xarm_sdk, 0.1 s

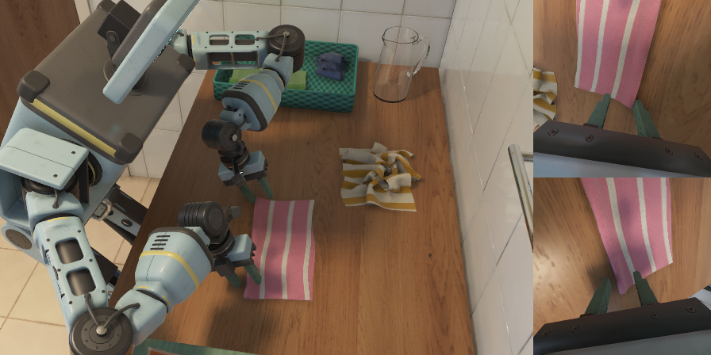R 445 -184 29, 41 6 -91, 90 12 41, 40. L 406 71 32, 42 6 -91, -90 -14 -42, 41. Base. Camera 661 -848 1021, -18 69 -70, 97 25 0
right.set_servo_cartesian([444.7, -184.0, 28.7, 155.6, -0.1, 97.9])
right.set_gripper_position(309)
left.set_servo_cartesian([406.4, 70.9, 31.8, -154.9, -0.1, -81.5])
left.set_gripper_position(313)
base.move(0.0, 0.0, 0.0)

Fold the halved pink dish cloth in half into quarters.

right.set_servo_cartesian([443.7, -184.2, 29.7, 155.6, -0.1, 97.9])
left.set_servo_cartesian([405.4, 70.6, 32.8, -154.8, -0.1, -81.5])
base.move(0.0, 0.2, 0.0)
